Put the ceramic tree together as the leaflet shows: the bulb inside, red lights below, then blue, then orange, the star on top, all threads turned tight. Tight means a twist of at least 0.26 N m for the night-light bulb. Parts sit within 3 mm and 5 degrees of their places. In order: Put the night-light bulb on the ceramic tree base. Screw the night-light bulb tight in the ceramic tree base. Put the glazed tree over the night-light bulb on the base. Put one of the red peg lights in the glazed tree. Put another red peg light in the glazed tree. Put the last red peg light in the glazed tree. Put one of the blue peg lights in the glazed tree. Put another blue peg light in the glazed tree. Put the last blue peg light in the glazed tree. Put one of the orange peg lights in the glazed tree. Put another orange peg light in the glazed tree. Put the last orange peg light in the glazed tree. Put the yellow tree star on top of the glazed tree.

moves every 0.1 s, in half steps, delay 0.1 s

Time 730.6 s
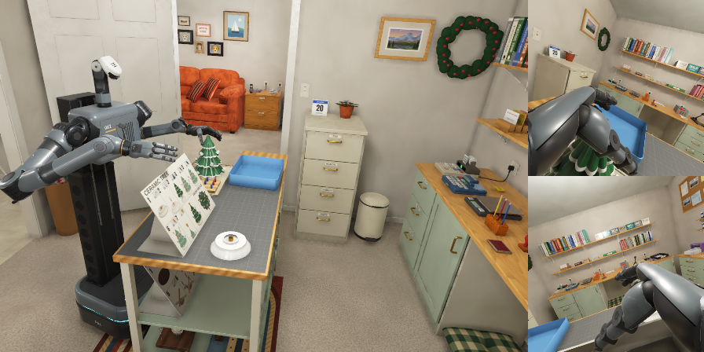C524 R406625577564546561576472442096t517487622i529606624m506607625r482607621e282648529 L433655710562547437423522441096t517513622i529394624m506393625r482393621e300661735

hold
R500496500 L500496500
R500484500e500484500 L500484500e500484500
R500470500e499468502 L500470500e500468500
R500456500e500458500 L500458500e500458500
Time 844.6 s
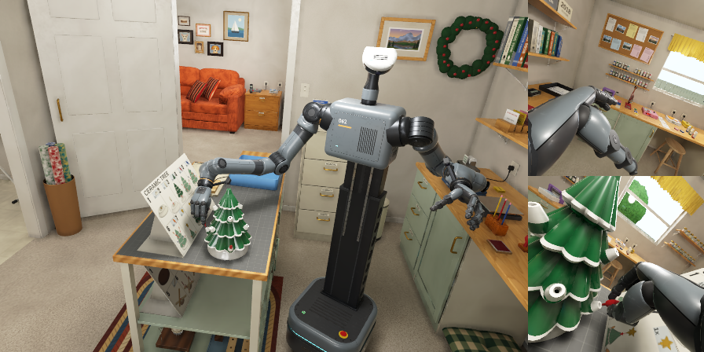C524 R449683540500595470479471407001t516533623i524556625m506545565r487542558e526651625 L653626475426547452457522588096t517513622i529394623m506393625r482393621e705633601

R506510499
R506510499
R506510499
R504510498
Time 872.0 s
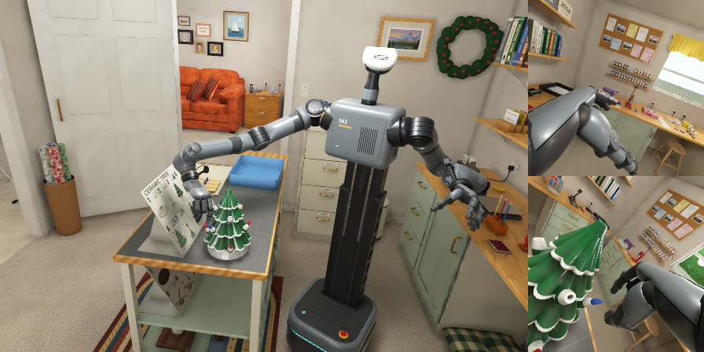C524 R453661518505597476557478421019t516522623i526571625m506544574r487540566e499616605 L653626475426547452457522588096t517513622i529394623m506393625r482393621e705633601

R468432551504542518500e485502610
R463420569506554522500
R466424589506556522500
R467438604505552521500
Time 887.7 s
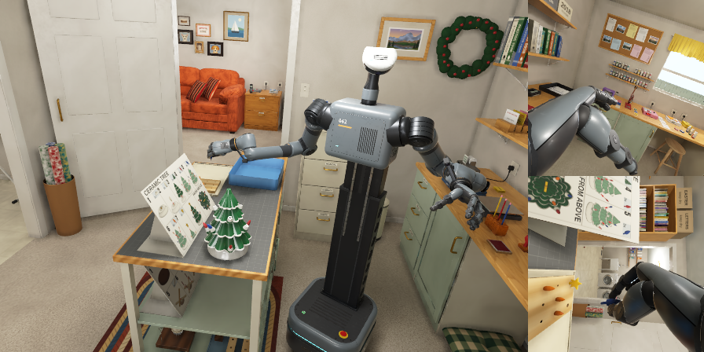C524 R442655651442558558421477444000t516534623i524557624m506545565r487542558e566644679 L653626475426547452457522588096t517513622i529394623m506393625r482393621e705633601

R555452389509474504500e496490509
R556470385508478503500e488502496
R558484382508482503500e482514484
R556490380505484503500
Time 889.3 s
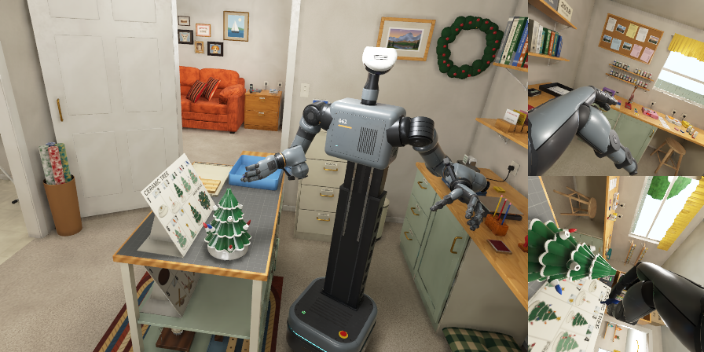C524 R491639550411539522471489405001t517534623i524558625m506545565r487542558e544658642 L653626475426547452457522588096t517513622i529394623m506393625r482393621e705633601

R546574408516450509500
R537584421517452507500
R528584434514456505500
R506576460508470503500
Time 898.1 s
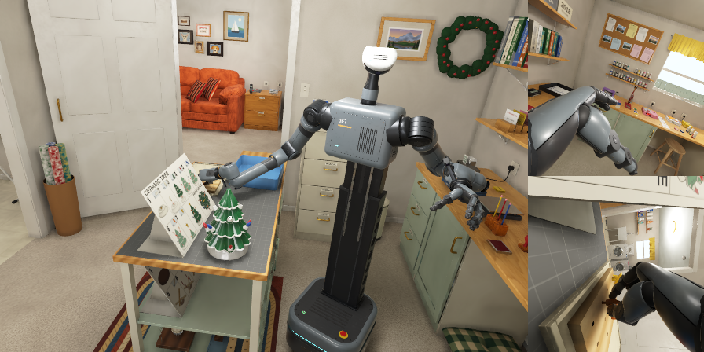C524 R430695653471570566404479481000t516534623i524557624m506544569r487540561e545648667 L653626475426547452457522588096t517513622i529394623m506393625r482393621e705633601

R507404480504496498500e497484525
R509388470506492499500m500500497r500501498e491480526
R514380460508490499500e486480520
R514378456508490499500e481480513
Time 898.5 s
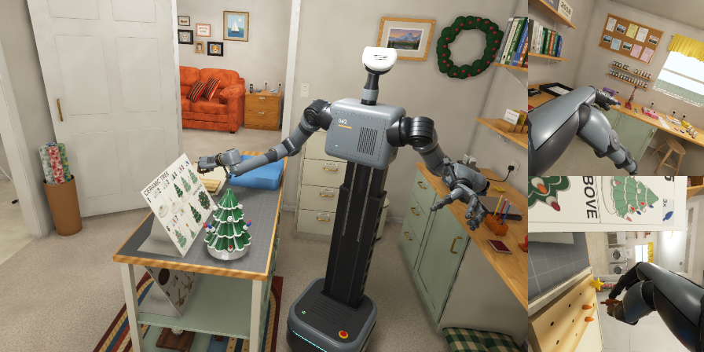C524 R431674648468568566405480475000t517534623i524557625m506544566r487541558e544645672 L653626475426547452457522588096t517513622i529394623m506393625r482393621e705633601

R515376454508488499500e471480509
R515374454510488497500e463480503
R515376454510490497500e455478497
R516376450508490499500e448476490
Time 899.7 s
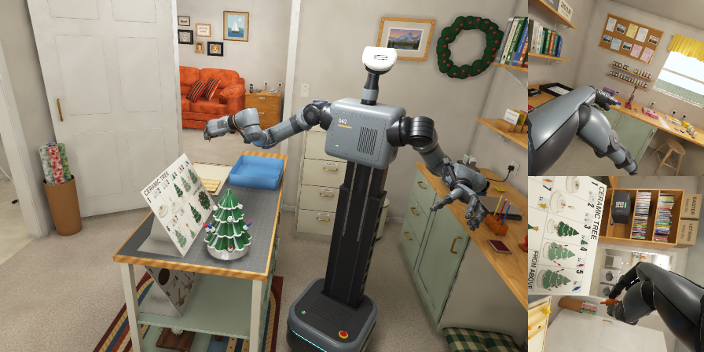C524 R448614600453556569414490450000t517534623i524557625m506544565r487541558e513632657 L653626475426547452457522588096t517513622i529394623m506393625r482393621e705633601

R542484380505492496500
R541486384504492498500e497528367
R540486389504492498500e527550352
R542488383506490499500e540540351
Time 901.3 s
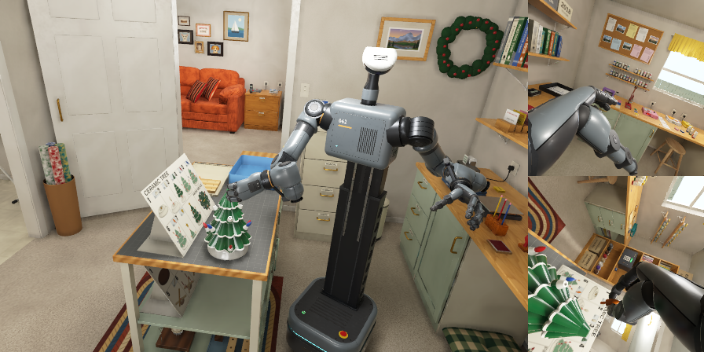C524 R480639511432540562437511423000t517534623i524557625m506544565r487541558e529637585 L653626475426547452457522588096t517513622i529394623m506393625r482393621e705633601

R502572504
R497546515500498497500
hold
hold
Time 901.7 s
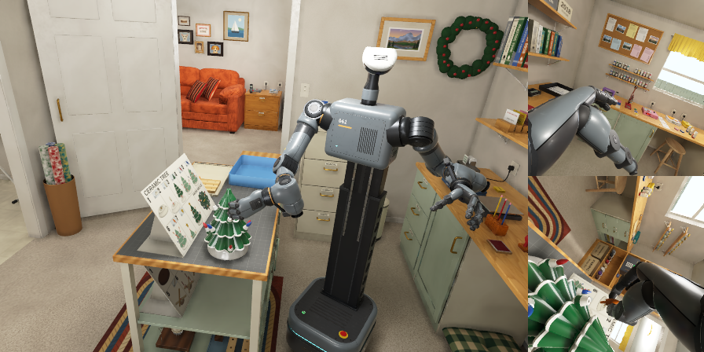C524 R480651510430539559441513421001t518534623i524558625m506545565r487542558e532641587 L653626475426547452457522588096t517513622i529394623m506393625r482393621e705633600

R500502500
hold
hold
hold
R498504503
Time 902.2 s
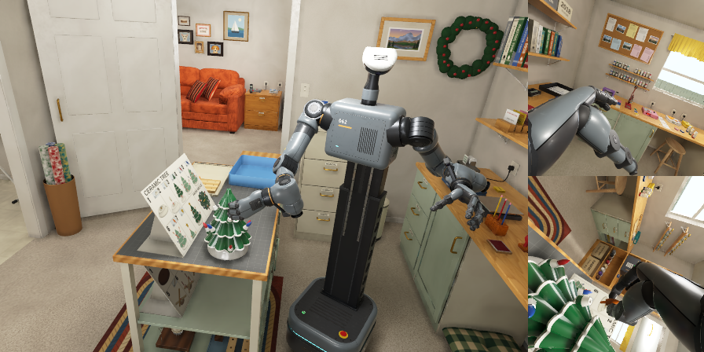C524 R480652510430539559441513421001t518534623i524558625m506545565r487542558e532641588 L653626475426547452457522588096t517513622i529394623m506393625r482393621e705633600

R499508504499498502500
R499512504496498502500
R498510503
R497510505499500502500
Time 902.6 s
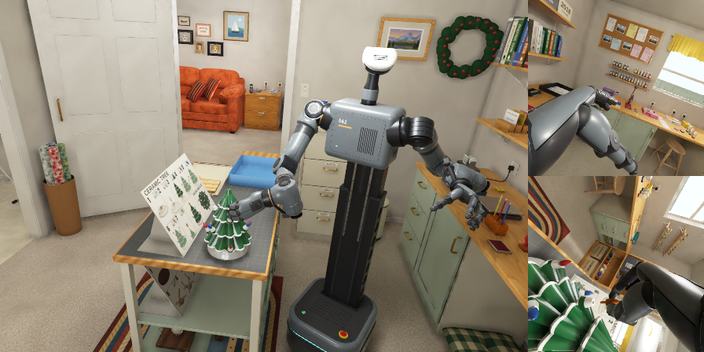C524 R480654511429540558441511420001t518534623i524558625m506545565r487542558e532642589 L653626475426547452457522588096t517513622i529394623m506393625r482393621e705633600

R498512506499500502500
R498512506
R499510504
R499510504
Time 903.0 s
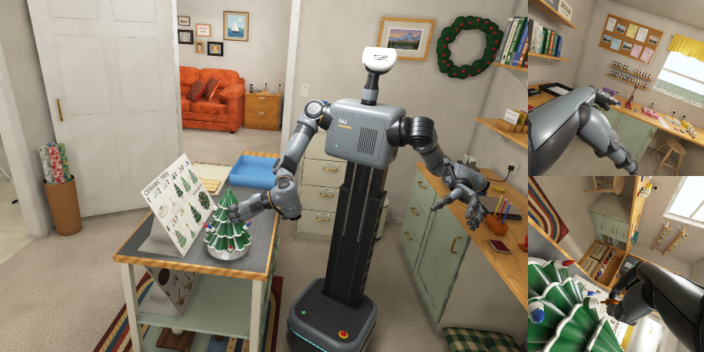C524 R480656512429540558441510420001t518534623i524558625m506545565r487542558e532644591 L653626475426547452457522588096t517513622i529394623m506393625r482393621e705633600

R498510506
R498510506t501505499
R498510506
R498510506
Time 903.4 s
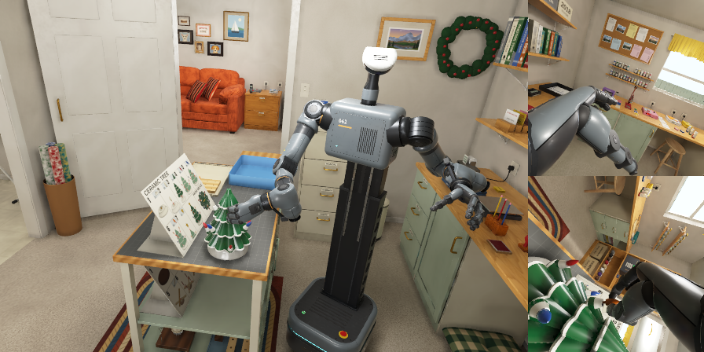C524 R479658513429540558441510420001t517534623i524557625m506545565r487542558e532644592 L653626475426547452457522588096t517513622i529394623m506393625r482393621e705633600

R499508504
R500504503
hold
R499502502
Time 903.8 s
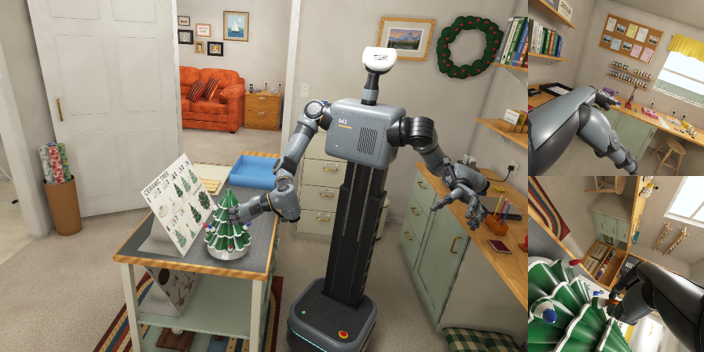C524 R479659514428540557441510420001t517534623i524557625m506545565r487542558e532645593 L653626475426547452457522588096t517513622i529394623m506393625r482393621e705633600

hold
Rt501504499i499496499
Rt501501500i500499500
R500500500t500499500i500501500
Rt500499500i500501500
Rt500498500i500502500
Rt500497500i500502500
Rt501494500i501506500m500500502r500499501
R500498500t500490500i501511500m500499505r500499505
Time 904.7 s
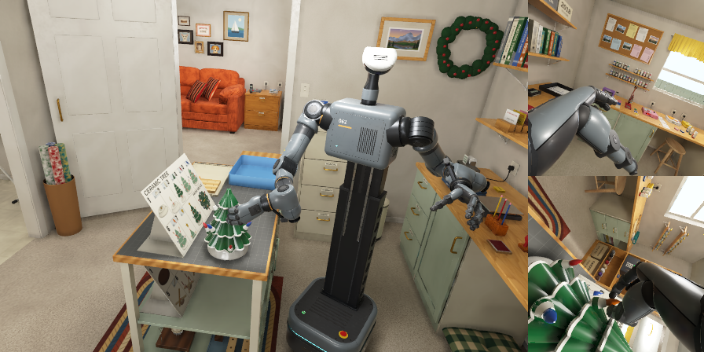C524 R479660514429540558441511420005t517531624i525560625m506545565r487542558e532645593 L653626475426547452457522588096t517513622i529394623m506393625r482393621e705633600

R500494497t500492500m500499507r500499505
R501470488r500499505
R498442482498502499500m500500504r500499504e487476476
R485414497494506501500m500500503
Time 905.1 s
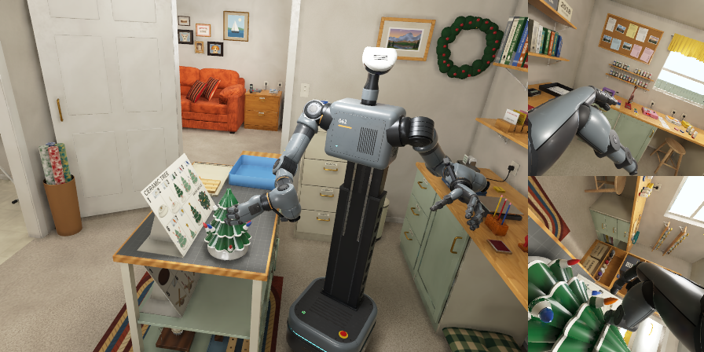C524 R479657513429540558441510420018t517522624i526570625m506544572r487541563e532644592 L653626475426547452457522588096t517513622i529394623m506393625r482393621e705633600

R469394522492512501500r500500502
R455384542490516503500
R451386551489516502500
R448388559489518502500
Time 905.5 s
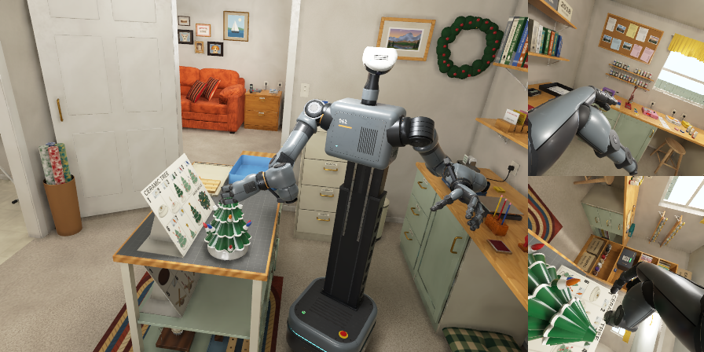C524 R474636516433543560435506424019t517521624i526571625m506544575r487540566e526639590 L653626475426547452457522588096t517513622i529394623m506393625r482393621e705633601

R449392562489518502500
R446408575489516502500
R444426592490516503500
R444456610493514503500
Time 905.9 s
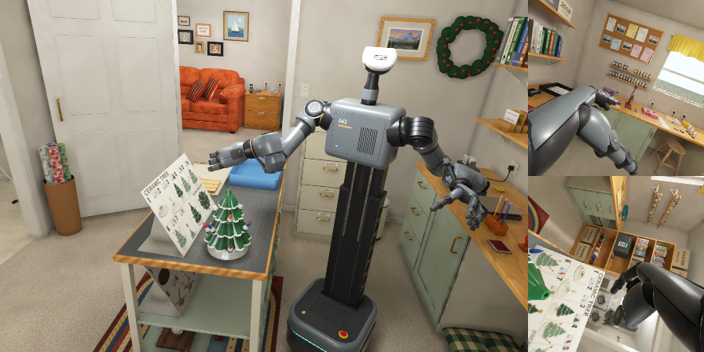C524 R463613530440548564427498432019t517521624i526571625m506544575r487540567e518634592 L653626475426547452457522588096t517513622i529394623m506393625r482393621e705633601

R444480620493512503500
R446500626494510501500
R450508624494510501500e486522591
R452510625494510501500
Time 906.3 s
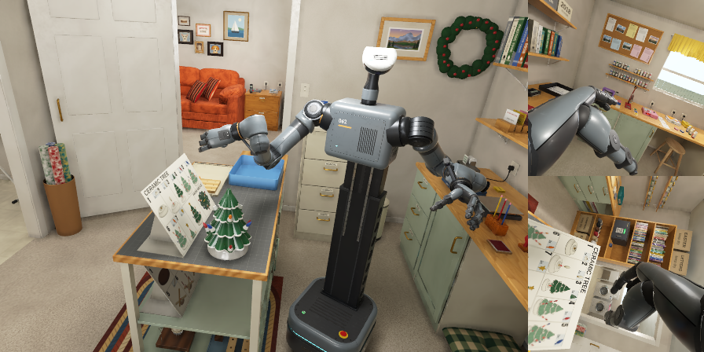C524 R451608555445551566421494439019t517521624i526571625m506544575r487540567e513637606 L653626475426547452457522588096t517513622i529394623m506393625r482393621e705633600

R451510623494510501500
R451512627496510502500
R450512624496508502500
R450510624494508501500
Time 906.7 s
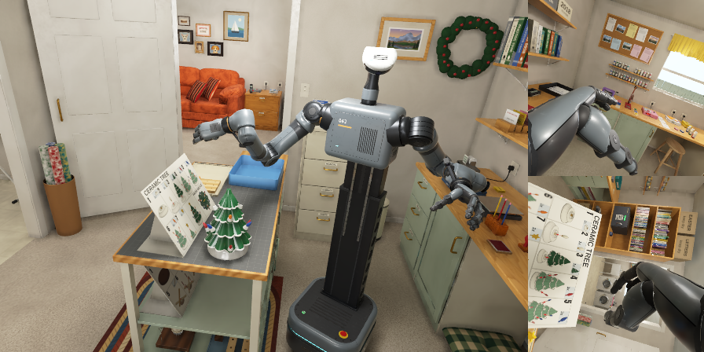C524 R441611582449554568417491445019t517521624i526571625m506544575r487540567e513641625 L653626475426547452457522588096t517513622i529394623m506393625r482393621e705633600

R453510624494508501500
R451512627494508501500
R453514624494510501500
R454528622494510501500
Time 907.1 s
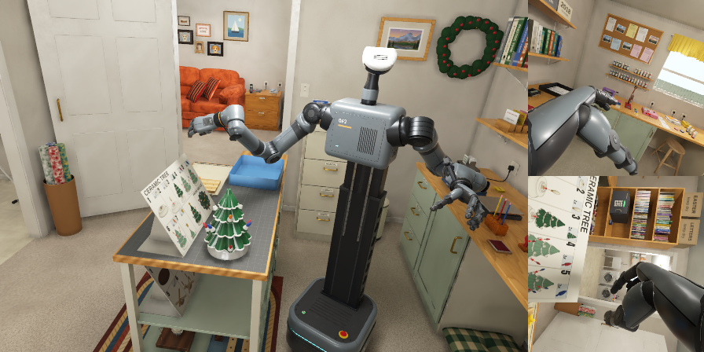C524 R430613609453556568414488450019t517521624i526571625m506544575r487540567e517644641 L653626475426547452457522588096t517513622i529394623m506393625r482393621e705633601

R460544614494510501500
R469570606493512503500
R479590591493512503500
R490610576492512501500
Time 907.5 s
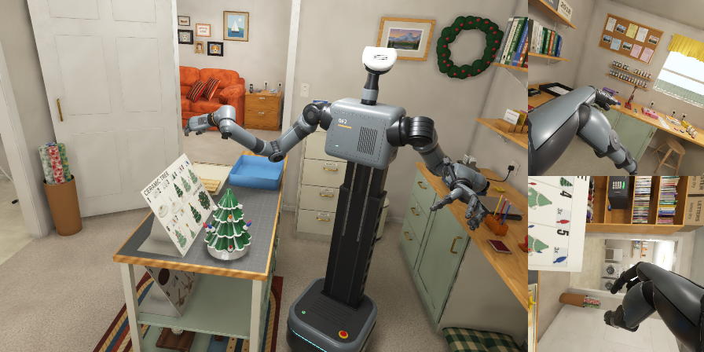C524 R422623634458560568411485458019t517521624i526571625m506544575r487540567e525646651 L653626475426547452457522588096t517513622i529394623m506393625r482393621e705633601

R496618564490514503500e558526522
R499620556492514504500
R499624556493512503500
R499622553492512501500
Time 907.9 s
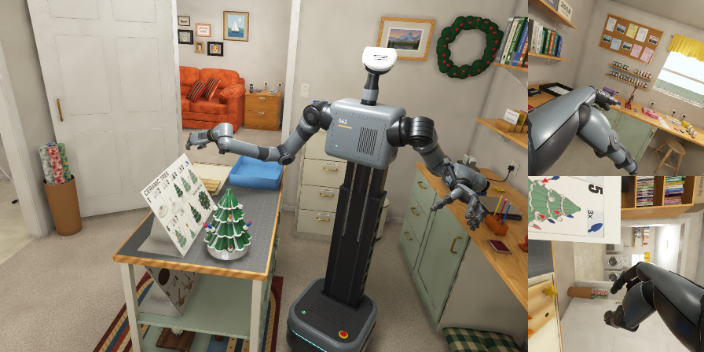C524 R420648649464564568407482468019t517521624i526571625m506544575r487540567e537652655 L653626475426547452457522588096t517513622i529394623m506393625r482393621e705633600

R499620553492512501500
R499618549492510501500
R501606540494508501500
R501590526497506500500
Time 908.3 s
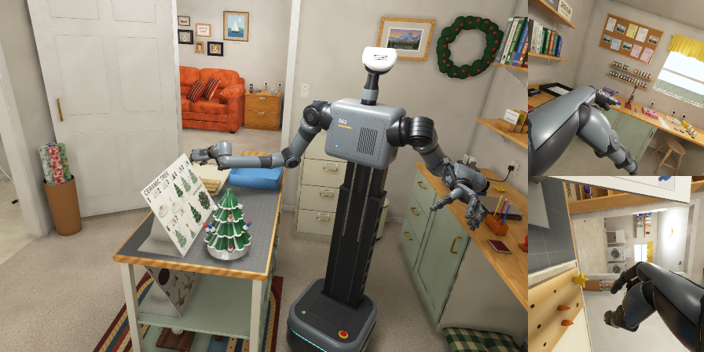C524 R420674660469568567405479477019t517521624i526571625m506544575r487540567e544655654 L653626475426547452457522588096t517513622i529394623m506393625r482393621e705633600

R499564512
R500536503
hold
hold
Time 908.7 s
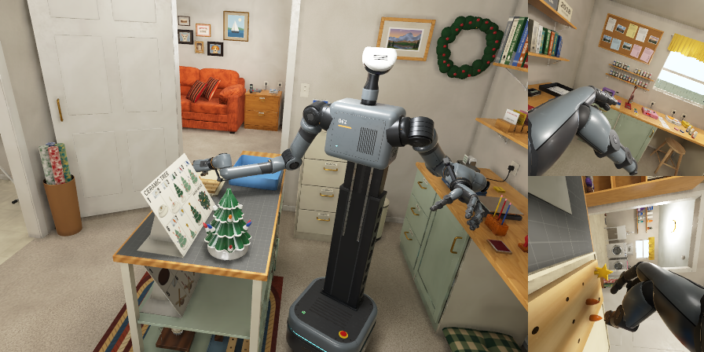C524 R420688664471568567404479480019t517521624i526571625m506544575r487540567e545656652 L653626475426547452457522588096t517513622i529394623m506393625r482393621e705633600

hold
hold
R499516502t500503500i500497500
R498532503t500505500i499495500
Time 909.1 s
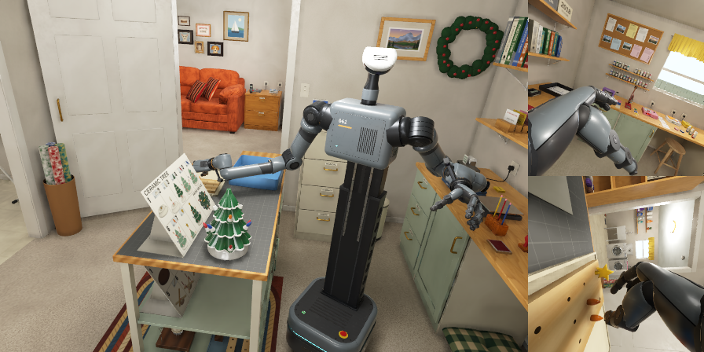C524 R420689664471568567404479480019t517522624i526571625m506544575r487540567e545656652 L653626475426547452457522588096t517513622i529394623m506393625r482393621e705633600

R498538503t500505500i500495500
R499534502t500504500i500495500
R500526500t500504500i500495500
R500516500t500504500i500495500
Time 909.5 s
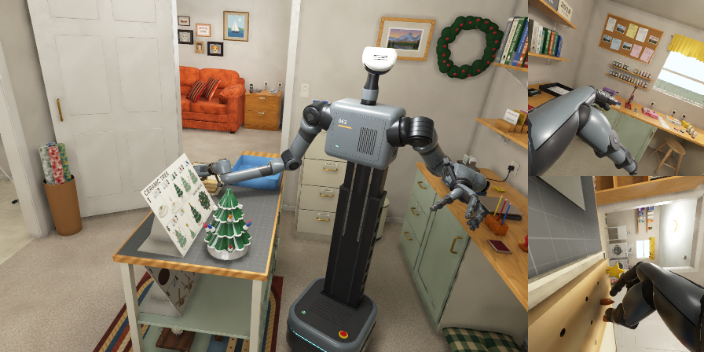C524 R420696664471568567404479480010t517527624i525564625m506544575r487540567e544656651 L653626475426547452457522588096t517513622i529394623m506393625r482393621e705633600

R500508500t500504500i500494500
Rt500504500i500494500
Rt500504500i500494500
Rt500504500i500494500
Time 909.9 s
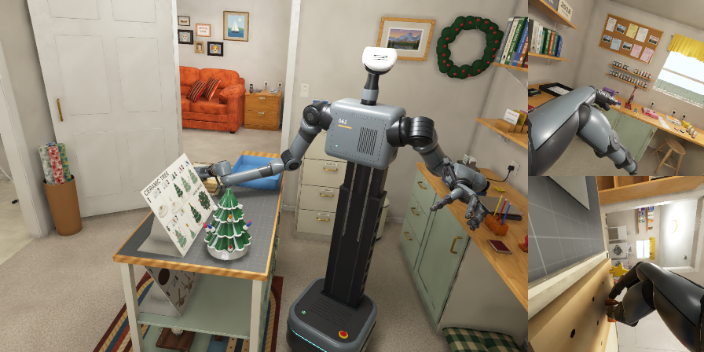C524 R420698664471568567404479480003t517532624i524558625m506544575r487540567e544656650 L653626475426547452457522588096t517513622i529394623m506393625r482393621e705633600

Rt500502499i500496498
Rt501506498i500493497m500500497r500500498
Rt501507498r500500497
Rt501508498i499493498m500500497r500500497
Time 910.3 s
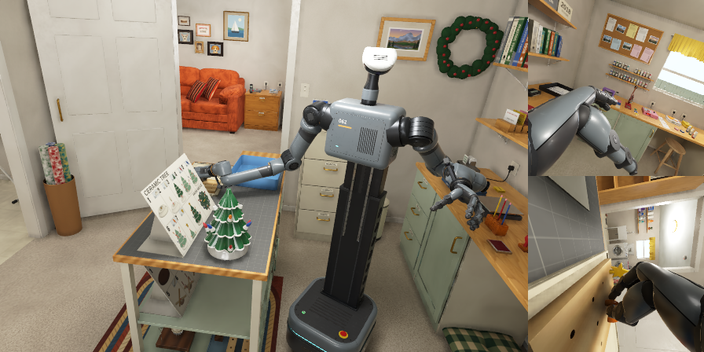C524 R420698664471568567404479480001t517532623i524556625m506544573r487540565e544656650 L653626475426547452457522588096t517513622i529394623m506393625r482393621e705633600

Rm500500497r500500497
Rm500500497r500500497
R500496500m500500497r500500497
R500478500
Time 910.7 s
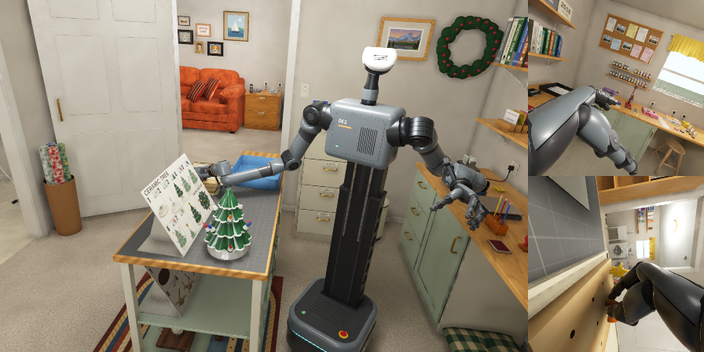C524 R419698664471568567404479480001t516533623i524556625m506544569r487540561e544656650 L653626475426547452457522588096t517513622i529394623m506393625r482393621e705633600

R502456497m500500497r500501498
R520442480497494498500e522500518
R537434458493488495500e539500525
R555436434492480494500m500501499r500501499e551502524
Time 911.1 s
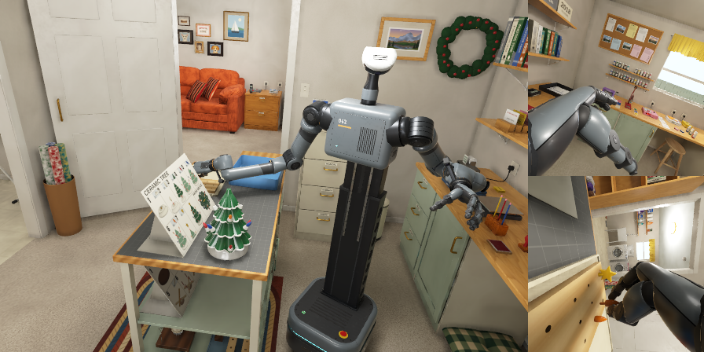C524 R422688661469570565405479478000t516533623i524556625m506544566r487541559e546656652 L653626475426547452457522588096t517513622i529394623m506393625r482393621e705633600

R568444418490476493500e557504524
R575450413490474493500e555502522
R575454409491472491500e549498521
R570456405490472490500e537496517
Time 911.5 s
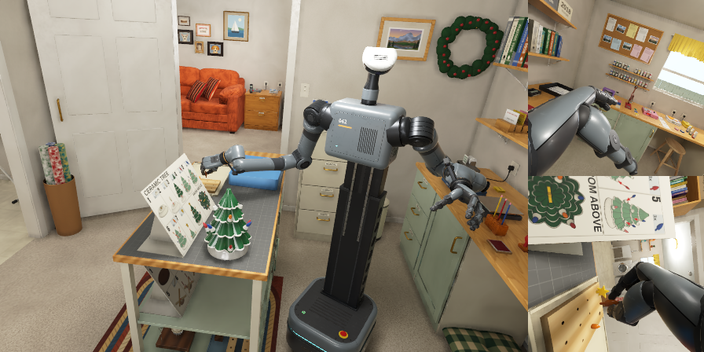C524 R436676643461575554410481462001t516533623i524556625m506545565r487542558e558657657 L653626475426547452457522588096t517513622i529394623m506393625r482393621e705633601

R565456402488472489500e525496513
R558458399488472489500e511498508
R552458392487470491500e498498503
R542460390487470491500t503507498
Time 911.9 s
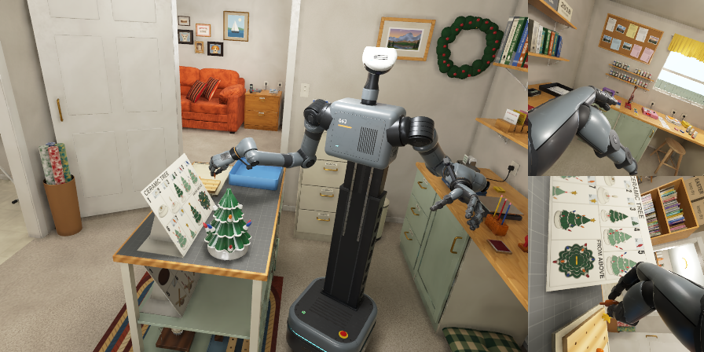C524 R450667622457581539418483445001t516533623i524556625m506545565r487542558e563656660 L653626475426547452457522588096t517513622i529394623m506393625r482393621e705633601

R536462385487468491500
R528462385488468489500
R522464383488468489500
R512466381487468491500
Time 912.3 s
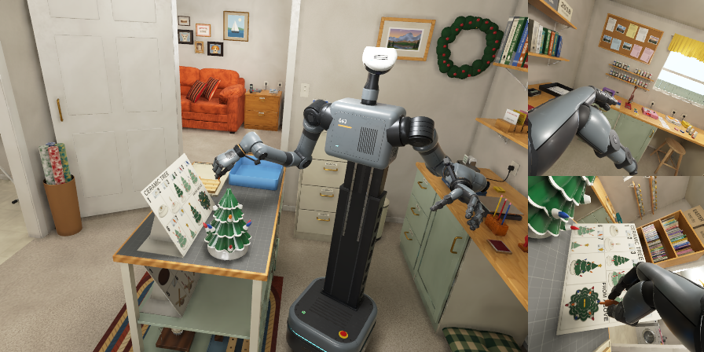C524 R457658597455587521432482429001t516533623i524556625m506545565r487542558e558656658 L653626475426547452457522588096t517513622i529394623m506393625r482393621e705633601

R503468379487468491500
R494470378487468491500
R487474377489468492500
R480476380489470492500
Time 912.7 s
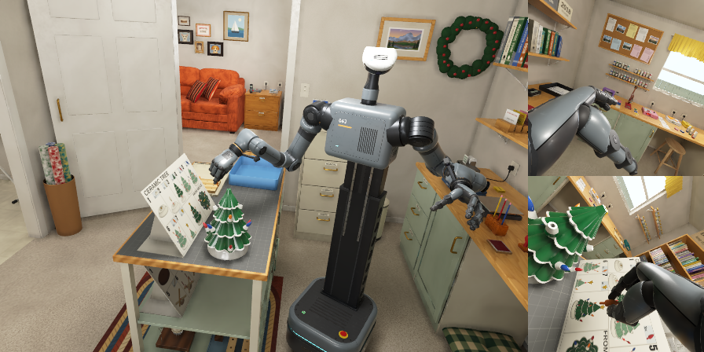C524 R458652571458591503450480416001t516533623i524556625m506545565r487542558e543656648 L653626475426547452457522588096t517513622i529394623m506393625r482393621e705633601

R477480380487470491500
R479486389487472491500
R485496401489476495500
R500514431492484497500
